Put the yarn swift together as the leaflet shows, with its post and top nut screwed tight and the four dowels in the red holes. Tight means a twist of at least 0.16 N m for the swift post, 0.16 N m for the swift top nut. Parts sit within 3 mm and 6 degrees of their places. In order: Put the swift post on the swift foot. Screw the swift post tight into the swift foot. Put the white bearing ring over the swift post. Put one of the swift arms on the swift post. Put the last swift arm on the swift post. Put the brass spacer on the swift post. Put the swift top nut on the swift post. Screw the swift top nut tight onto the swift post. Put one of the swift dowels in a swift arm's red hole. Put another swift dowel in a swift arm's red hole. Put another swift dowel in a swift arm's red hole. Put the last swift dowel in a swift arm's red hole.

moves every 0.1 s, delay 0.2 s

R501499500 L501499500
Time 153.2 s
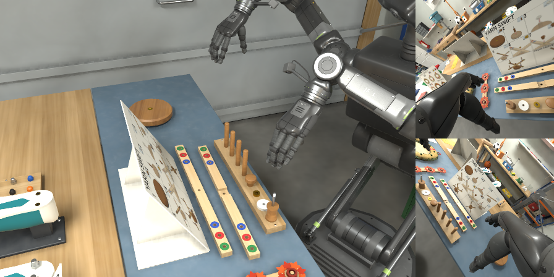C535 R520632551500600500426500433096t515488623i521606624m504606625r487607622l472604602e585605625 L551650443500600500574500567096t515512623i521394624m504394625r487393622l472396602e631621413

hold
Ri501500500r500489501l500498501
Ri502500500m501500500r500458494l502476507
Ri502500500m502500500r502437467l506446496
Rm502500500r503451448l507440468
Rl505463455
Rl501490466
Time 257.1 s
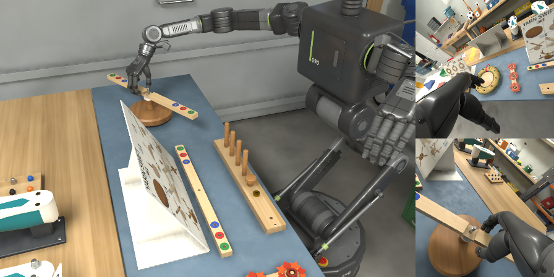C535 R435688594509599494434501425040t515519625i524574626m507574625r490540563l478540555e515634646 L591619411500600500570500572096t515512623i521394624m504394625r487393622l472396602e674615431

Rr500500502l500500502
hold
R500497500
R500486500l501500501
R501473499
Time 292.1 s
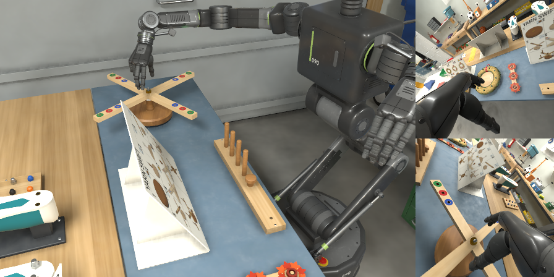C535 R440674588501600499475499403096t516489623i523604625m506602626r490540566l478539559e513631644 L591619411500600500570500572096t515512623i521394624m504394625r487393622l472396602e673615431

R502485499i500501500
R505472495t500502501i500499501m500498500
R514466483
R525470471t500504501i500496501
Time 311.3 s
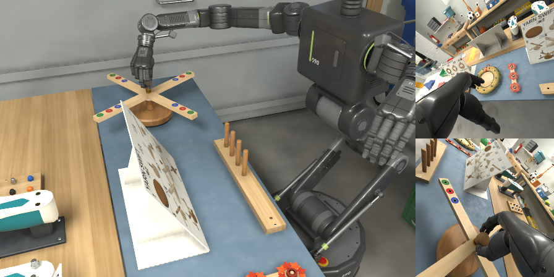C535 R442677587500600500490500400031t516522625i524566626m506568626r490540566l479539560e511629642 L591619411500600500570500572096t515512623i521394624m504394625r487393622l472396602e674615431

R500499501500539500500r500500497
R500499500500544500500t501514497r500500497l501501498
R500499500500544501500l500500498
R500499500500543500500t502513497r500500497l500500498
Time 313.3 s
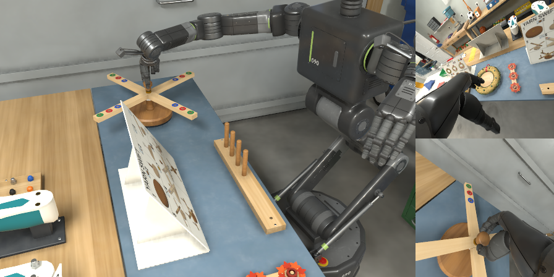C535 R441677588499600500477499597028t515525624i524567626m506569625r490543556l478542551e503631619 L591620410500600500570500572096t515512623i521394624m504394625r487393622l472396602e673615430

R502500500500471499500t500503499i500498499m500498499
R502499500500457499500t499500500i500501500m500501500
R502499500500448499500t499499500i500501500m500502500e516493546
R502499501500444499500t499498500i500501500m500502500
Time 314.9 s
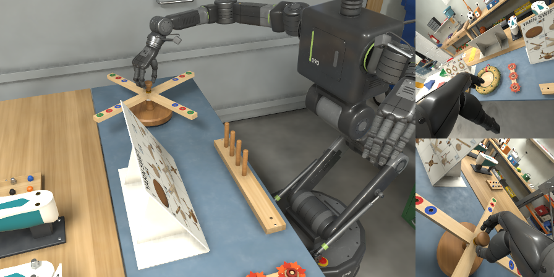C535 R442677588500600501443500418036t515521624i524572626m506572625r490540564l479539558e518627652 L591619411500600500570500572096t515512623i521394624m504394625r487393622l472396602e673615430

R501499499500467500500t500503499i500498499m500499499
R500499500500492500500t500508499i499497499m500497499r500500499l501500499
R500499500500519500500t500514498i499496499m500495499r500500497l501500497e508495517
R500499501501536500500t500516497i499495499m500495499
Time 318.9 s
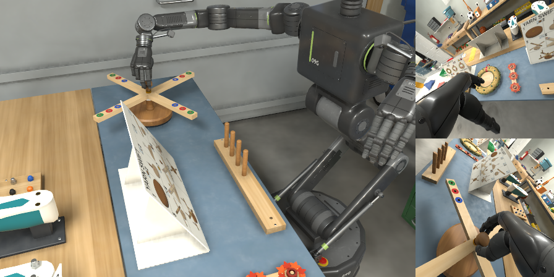C535 R442677587500600500497500400031t516521625i524566626m506568626r490540566l479539559e510630640 L591619410500600500570500572096t515512623i521394624m504394625r487393622l472396602e673615430

R500499501500543501500i499494498m500494498r500500497l501501497
R500499500499545500500r500500497
R500499500499543500500r500500497l501501498
R501499500500541500500m499493498r500500497l500500498e506491509
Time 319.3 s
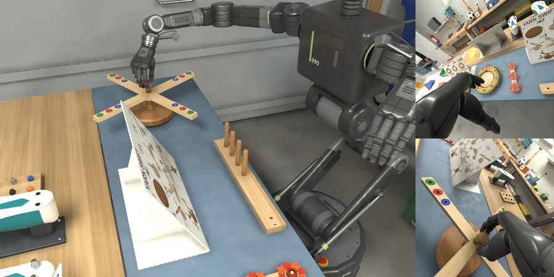C535 R442677587500600501456500410029t515524624i524567625m507568625r490540563l479539556e516628649 L591619411500600500570500572096t515512623i521394624m504394625r487393622l472396602e673615430

R501499499500542500500
R500499500500544500500t503513497r500501497l500500498
R500499500500547500500
R500500500500551499500
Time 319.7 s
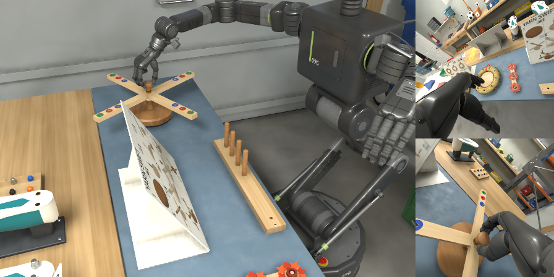C535 R442677587500600500413500451028t514524624i524567625m506568625r490540560l479540554e519625654 L591619411500600500570500572096t515512623i521394624m504394625r487393622l472396602e673615430

R500500500500555499500r500501499l500501499
R501499500501558499500
R501499500501559499500
R501500500501559499500r499501499l500501499
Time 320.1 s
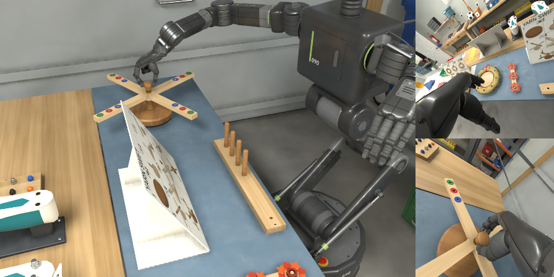C535 R441677588500600499402500520028t515524624i524567625m506568625r490541557l479540552e514628646 L591619411500600500570500572096t515512623i521394624m504394625r487393622l472396602e673615430

R501500500501556499500e480505449
R502500500501548499500
R502499500501531499500t501508498i499496499m500495498
R502499500500503499500t500502500i500499500m500499500
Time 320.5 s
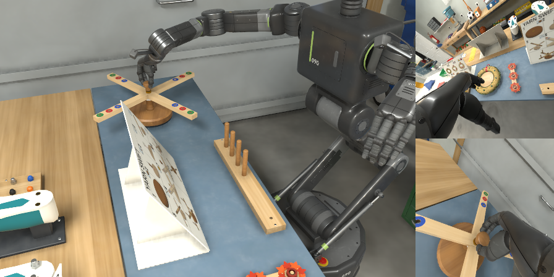C535 R441677588499600499448500585028t515524624i524567625m506568625r490542556l478542551e505631628 L591620410500600500570500572096t515512623i521394624m504394625r487393622l472396602e673615430

R501499500500476499500t500499500i500501500m500501500
R501499500500457499500t500498500i500501500m500501500
R502500500500446499500t500498500i500502500m500502500e517492546
R502500500500443499500t500497500i500502500m500502500
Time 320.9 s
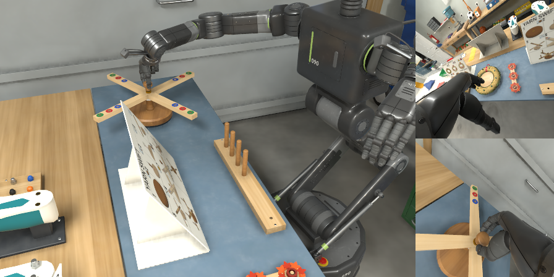C535 R441677588499600500457499590030t516523624i524568626m506569626r490542556l478542551e504632625 L591620410500600500570500572096t515512623i521394624m504394625r487393622l472396602e673616430

R502499500500442500500i500503500m500503500
R501500500499442500500
R501499501499444500500i500502500r500500501l500499501
R500499501499450500500r500500502l501498503e516489524
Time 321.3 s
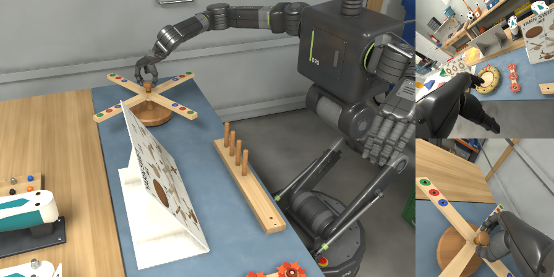C535 R442677587500600501406500533036t515520624i524571625m506572626r490542556l478542551e512629643 L591619410500600500570500572096t515512623i521394624m504394625r487393622l472396602e674615431

R499498501499455500500i500501500r500498506l501498506
R499498501499457500500r500499504l500500504
R499499501499459500500l500500502
R499500501499459500500t500501500i500498500m501498500r500500505l501499504
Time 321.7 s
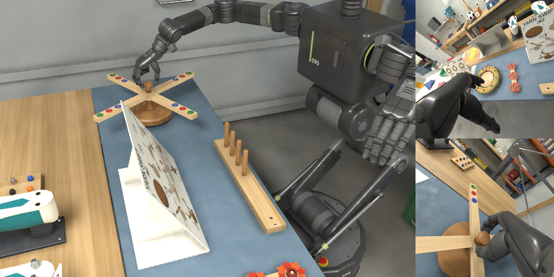C535 R442677587500600501408500461038t515520624i524573626m506573626r490541559l479540554e519625653 L591620411500600500570500572096t515512623i521394624m504394625r487393622l472396602e673616430

R499500500499458499500t500505500i500494500m501494500l501499504
R500499500499457500500
R500499499500457500500t500505500i500494500m500494500
R500499500500459500500t499500500i500494500m500499499
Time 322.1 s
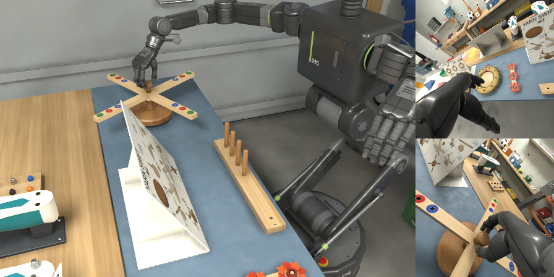C535 R442677588500600501446500416035t515521624i524571626m506571626r490540565l479539559e517627651 L591619411500600500570500572096t515512623i521394624m504394625r487393622l472396602e673616430

R500499499500466500500t499502500i500498500m500497499
R501500500500480500500t500508498i499498499m500496498r500500498l500500498
R500499500500493500500t500514497i499496498m500495498r500500497
Rt500515496i499495498l501500497
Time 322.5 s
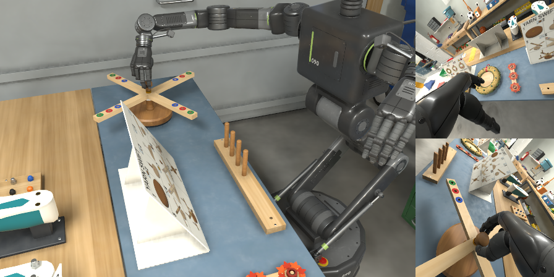C535 R442677587500600500499500400031t516521625i524566626m507568625r490541566l479539560e510630639 L591619410500600500570500572096t515512623i521394624m504394625r487393622l472396602e673616430

R501499500i499494499m500494499r500500497
Rt500514497r500500497l501501497
hold
R500499500501508500500t500513497i499494498r500500497l500500498e504497508
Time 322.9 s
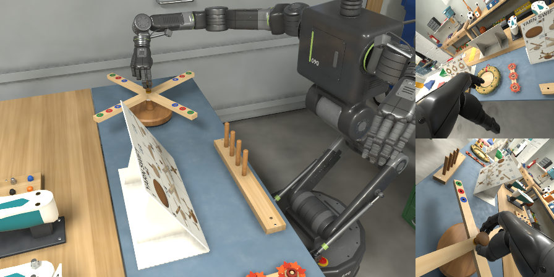C535 R442677587500600499505499400029t516523624i524566625m507567625r490540563l479539557e509630637 L591619411500600500570500572096t515512623i521394624m504394625r487393622l472396602e673616430

R500499500501522500500l500500498
R500499501500534500500
R500499501500541501500r500501497l500501498
R500499501500544501500
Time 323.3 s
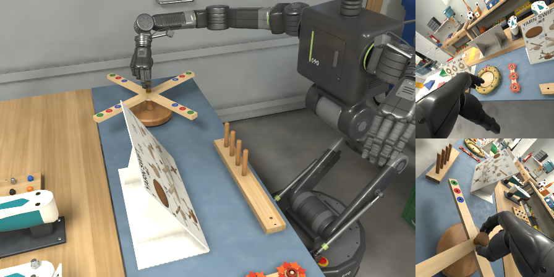C535 R442677587500600500491500400029t515523624i524566625m507567626r490540559l479540554e511629641 L591619410500600500570500572096t515512623i521394624m504394625r487393622l472396602e673615430

R500499500500544500500e515490521
R500499500499543500500t502514497m499494498r500501499l500501499
R501499500500542500500
R501499500500543500500
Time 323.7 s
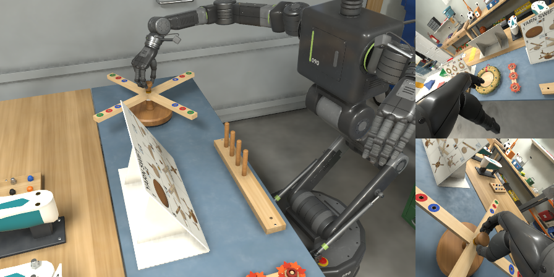C535 R442677587500600500437500423029t514523624i524566625m507567626r490541557l478541552e518627652 L591619411500600500570500572096t515512623i521394624m504394625r487393622l472396602e673615431

R500500500501545500500
R500500501501549500500m500491497r500501499
R500500501501553499500
R500500501500557499500
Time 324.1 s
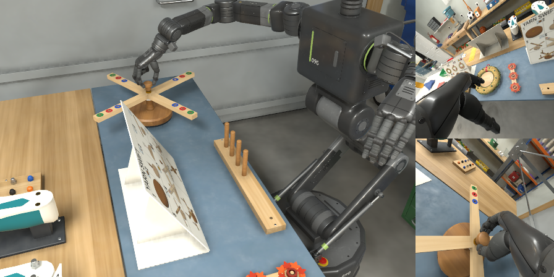C535 R442677587500600500404500473028t515525624i524566625m506569626r490542556l478541551e518626653 L591619411500600500570500572096t515512623i521394624m504394625r487393622l472396602e673615430

R500500501501559499500e475506457
R501500501501559499500
R501500501502558499500
R502500501502552499500
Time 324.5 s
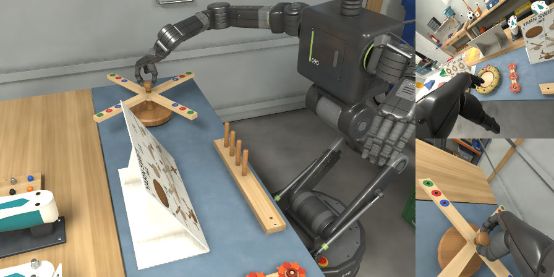C535 R441677587500600499413501549028t515525624i524567625m506569626r490543556l478541551e510628640 L591619411500600500570500572096t515512623i521394624m504394625r487393622l472396602e673615430

R502500501501542499500t501511498m499492498
R502500500501517499500t500505499i500497499m500496499
R502500500501489499500t500499500i500501500m501500500e502496508
R502500500500465499500i500501500m500501500
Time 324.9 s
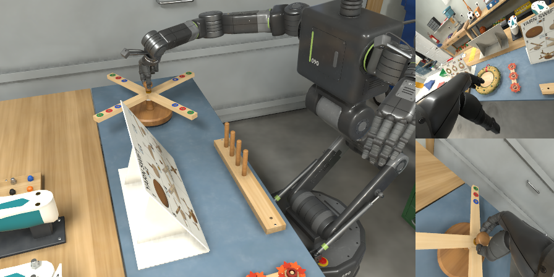C535 R441677588499600500467500595028t516524624i524567625m506568626r490543556l478541551e503631622 L591620410500600500570500572096t515512623i521394624m504394625r487393622l472396602e673616430

R502500500500450499500t499498500i500501500m500501500
R502500500500444499500t499498500i500502500m500502500
R502499500500443500500t500496500i500503500m500503500
R501499500499442500500t500498500m500503499e524491544
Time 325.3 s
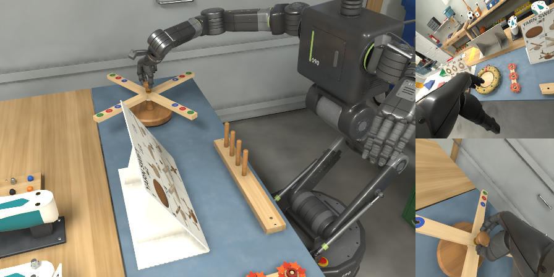C535 R441677587500600500434500575032t516523624i524569626m506571626r490543556l478541551e506630631 L591620410500600500570500572096t515512623i521394624m504394625r487393622l472396602e673615431

R501498501499443500500
R500498502499446500500i500502500r500499502l500500501
R500499501499451500500r500499504
R499499501499456500500l501498505
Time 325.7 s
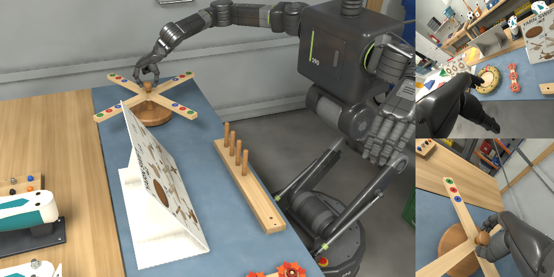C535 R442677587501600501400501503038t516520624i524572626m506574625r490543556l478541551e516627649 L591619410500600500570500572096t515512623i521394624m504394625r487393622l472396602e674615431

R498498501499458501500m500499500r500499506l500499503
R498499501499459500500r500500504l501498504
R499499501499459500500t499504500i500495500m500496500r500499505l501499505
R500499501500458500500i500494500m500495500e487504483
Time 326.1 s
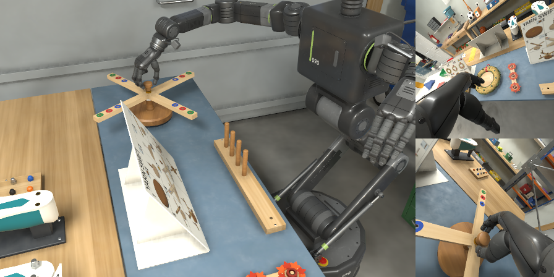C535 R442677587500600501420500440039t516520624i524574626m506574625r490541561l478540555e519626654 L591619411500600500570500572096t515512623i521394624m504394625r487393622l472396602e674615431

R500500500500456500500t500504500i500494500m500495500l500500502
R499499499499458500500t500504500i500494500m500495500
R500500499499462500500t500501500i500499500m500499500
R500500500500484500500t500506499i499498499m500499499
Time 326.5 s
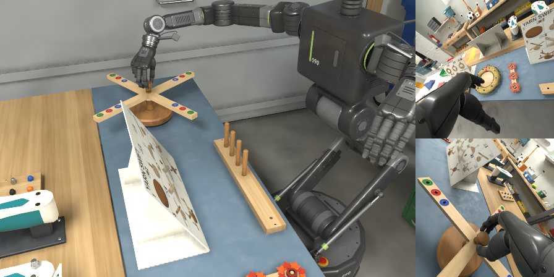C535 R442677588500600501468501405031t515523624i524568626m506570625r490540566l479539560e515628647 L591619411500600500570500572096t515512623i521394624m504394625r487393622l472396602e673615431

R500500500501511500500t500511497i499496498m500497498r500500497l500500498
R500499501501532500500t500514497i499494498m500495498l501500497
R501499501500542500500r500500497e520491533
R500499500500545501500r500500497l501501497
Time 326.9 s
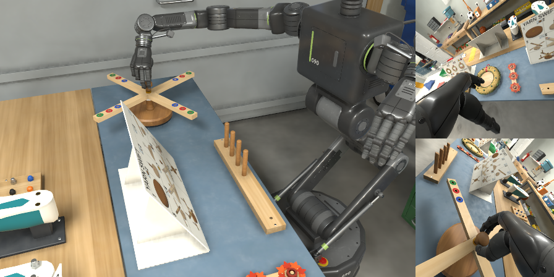C535 R442677587500600500490500400030t516523624i524567625m506568625r490540565l479539559e511630641 L591620410500600500570500572096t515512623i521394624m504394625r487393622l472396602e673615431

R500499500500544501500t502512498i499494499m499495499
R500499499500543500500r500500497l500500498
R501499499500542500500t503512498r500500497l500500498
R500499500500543500500
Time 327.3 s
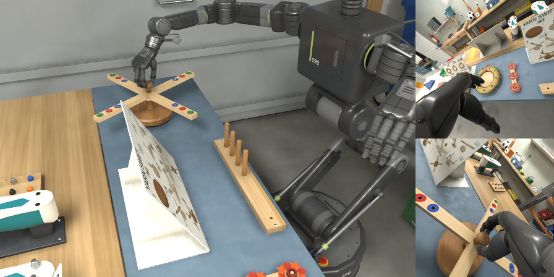C535 R442677587500600501435500424028t514524624i524567625m506568625r490540561l479540555e518626652 L591619411500600500570500572096t515512623i521394624m504394625r487393622l472396602e674615431

R500499500500545500500i499493498m500494498r499501498l500501498
R500500500500550500500
R500500500500554500500
R500500500500557500500r500501499l500501499
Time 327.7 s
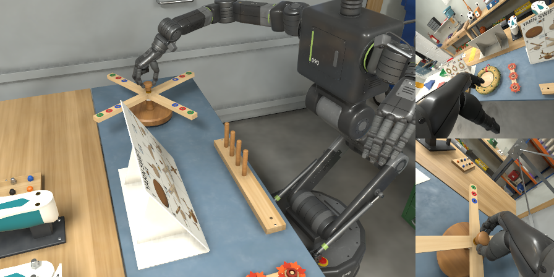C535 R442677587500600500403500475028t515524624i524567625m506568625r490540558l479540553e518626652 L591619411500600500570500572096t515512623i521394624m504394625r487393622l472396602e673615431

R500500500501559499500e475507456
R501500500501559499500
R501500500501557499500t503511497r500501499l500501499
R501500500501551499500
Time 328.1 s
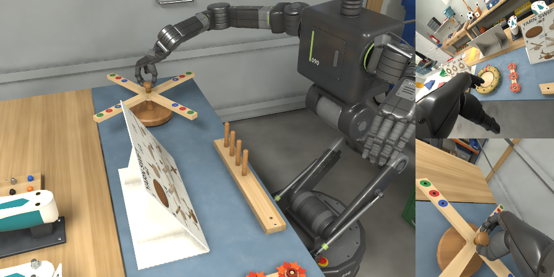C535 R441677588499600499414500551028t515524624i524567625m506568625r490542557l478541552e510629639 L591619411500600500570500572096t515512623i521394624m504394625r487393622l472396602e673615431

R502500500501540498500t503510498i499494499e489502461
R502500500500514499500t501504499i499498499m500498499
R502499500500486499500t499500500i500501500m500501500r500499501l500499501
R502499500500463499500t499499500m500501500
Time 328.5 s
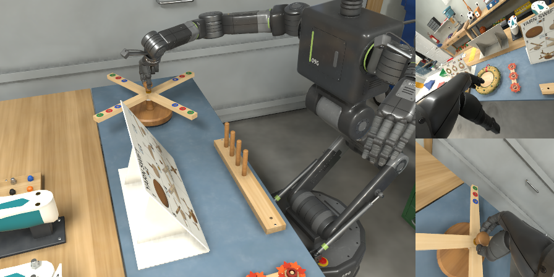C535 R441677588499600500468500595028t515524624i524567625m506568625r490542556l478542551e503631621 L591619410500600500570500572096t515512623i521394624m504394625r487393622l472396602e673615430

R501500500500450499500t499498500i500501500m500502500
R501500500500444499500t500497500i500501500m500502500e520492549
R501499500500443500500t500496500i500503500m500503500
R501499500499443500500i500503500
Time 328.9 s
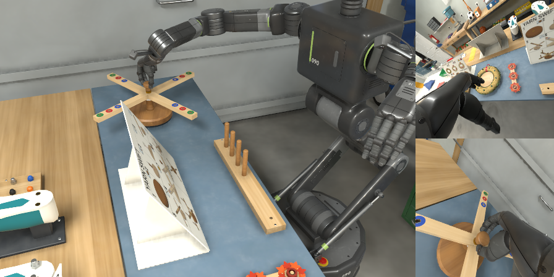C535 R441677587500600500432500574032t515523624i524569626m506571625r490541557l478541552e507630632 L591620410500600500570500572096t515512623i521394624m504394625r487393622l472396602e673615431

R501499501499442500500i500503500r500500502l501499502
R501499501499447500500t500500501r500500504l501499504
R500498501499452500500t500501500r500499503l501499503
R499499501499456500500t500501500m501500500r500499506l501498503
